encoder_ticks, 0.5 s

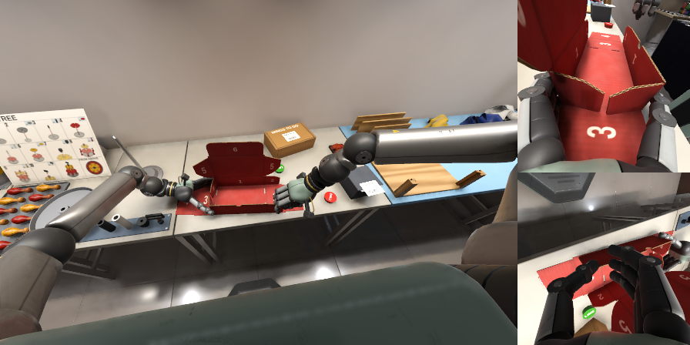R joints 101 61 -121 131 -42 -1 70, 399 -137 110, 6 49 -87, 9 87 49, 14, tips 0 -16 145, 23 15 147, 0 15 147, -23 15 147. L joints 46 39 -59 62 -70 42 96, 525 119 36, -11 -94 -32, -99 11 4, 126, tips 0 80 143, 23 -73 146, 0 -75 146, -23 -75 146. Torso joints 742. Base. Head -9 52. Camera 129 -11 662, 61 -9 -79, -15 -99 0
3199,2744,676,3544,1565,2038,2850,14,0,-16,145,23,15,147,0,15,147,-23,15,147,2570,2489,1378,2755,1256,2531,3137,126,0,80,143,23,-73,146,0,-75,146,-23,-75,146,742,0,0,2048,1950,2636

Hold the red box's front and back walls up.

3114,2840,646,3509,1679,2083,2690,14,0,-16,145,23,15,147,0,16,147,-23,16,147,2569,2488,1378,2754,1257,2530,3137,122,0,69,148,23,-68,149,0,-73,147,-23,-65,149,742,0,0,2048,1952,2636
